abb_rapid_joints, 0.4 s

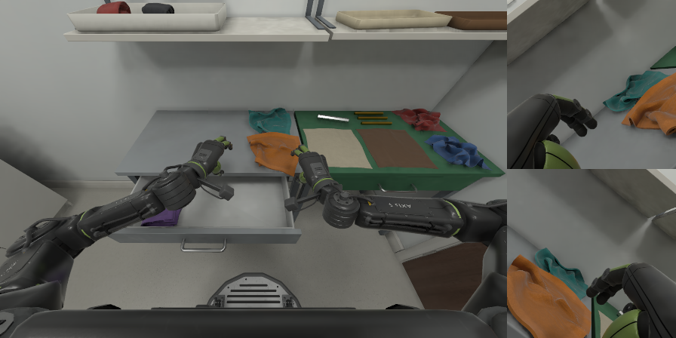R joints 62 57 -93 135 -17 -71 93, 471 -147 851, 62 9 -78, 77 11 63, 72, tips 15 4 124, 24 91 126, 6 90 125, -11 40 66, -22 39 59. L joints 41 44 -57 135 1 -70 61, 474 94 882, 54 -15 -83, -80 23 -56, 68, tips 15 -6 124, 24 -89 125, 7 -89 125, -10 -40 66, -22 -39 59. Torso joints 316. Base. Head 0 50. Camera 98 0 1280, 64 0 -77, 0 -100 0
T_ROB_R: MoveAbsJ [61.9,56.9,-92.8,135.4,-17.2,-71.4,92.9], vmax, fine, tool0;
T_ROB_R: g_MoveTo 71.8;
T_ROB_R: Set_thumb [15.2,3.7,124.5];
T_ROB_R: Set_index [23.5,90.5,125.6];
T_ROB_R: Set_middle [6.2,90.5,125.3];
T_ROB_R: Set_ring [-10.6,40.0,65.9];
T_ROB_R: Set_little [-21.7,39.1,59.2];
T_ROB_L: MoveAbsJ [40.9,44.4,-57.2,135.3,1.0,-70.4,60.9], vmax, fine, tool0;
T_ROB_L: g_MoveTo 68.4;
T_ROB_L: Set_thumb [15.1,-5.6,124.5];
T_ROB_L: Set_index [23.8,-89.3,125.4];
T_ROB_L: Set_middle [6.5,-88.7,125.3];
T_ROB_L: Set_ring [-9.8,-40.0,65.7];
T_ROB_L: Set_little [-21.7,-39.3,59.1];
Set_torso [315.8];
Set_base [0.0,0.0,0.0];
Set_head [0.0,49.9];

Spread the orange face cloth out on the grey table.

T_ROB_R: MoveAbsJ [58.8,53.4,-93.6,130.9,-22.8,-73.8,95.8], vmax, fine, tool0;
T_ROB_R: g_MoveTo 72.5;
T_ROB_R: Set_thumb [15.2,3.1,124.5];
T_ROB_R: Set_index [23.6,91.0,125.6];
T_ROB_R: Set_ring [-9.7,40.1,66.3];
T_ROB_R: Set_little [-21.4,39.0,58.9];
T_ROB_L: MoveAbsJ [42.3,41.3,-57.5,131.1,0.9,-69.2,59.9], vmax, fine, tool0;
T_ROB_L: g_MoveTo 69.6;
T_ROB_L: Set_thumb [15.1,-4.1,124.5];
T_ROB_L: Set_index [23.8,-88.7,125.4];
T_ROB_L: Set_middle [5.6,-89.6,125.3];
T_ROB_L: Set_ring [-9.9,-40.0,65.5];
T_ROB_L: Set_little [-21.2,-39.5,58.4];
Set_base [0.0,0.1,0.0];
